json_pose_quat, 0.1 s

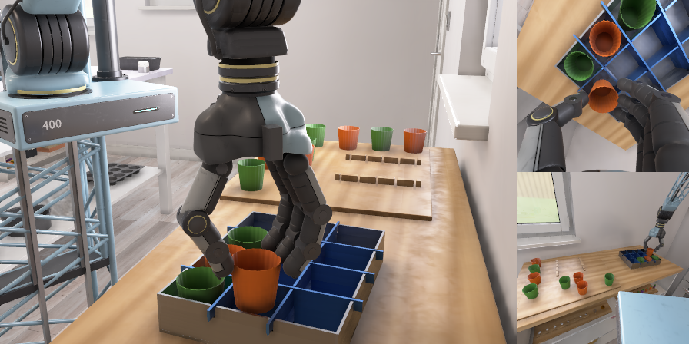R 739 -97 105, 1 2 -100, 40 92 2, 49, tips 0 -36 176, 30 32 178, 0 36 178, -30 32 178. Camera 1111 -466 356, -67 68 -29, 71 70 0
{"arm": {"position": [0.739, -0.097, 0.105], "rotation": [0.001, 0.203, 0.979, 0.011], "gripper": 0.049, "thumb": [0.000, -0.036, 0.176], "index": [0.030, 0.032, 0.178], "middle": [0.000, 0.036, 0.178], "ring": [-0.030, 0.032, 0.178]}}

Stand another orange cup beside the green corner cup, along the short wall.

{"arm": {"position": [0.739, -0.097, 0.084], "rotation": [0.002, 0.203, 0.979, 0.011], "gripper": 0.035, "thumb": [0.000, -0.033, 0.175], "index": [0.030, 0.033, 0.178], "middle": [0.000, 0.032, 0.178]}}
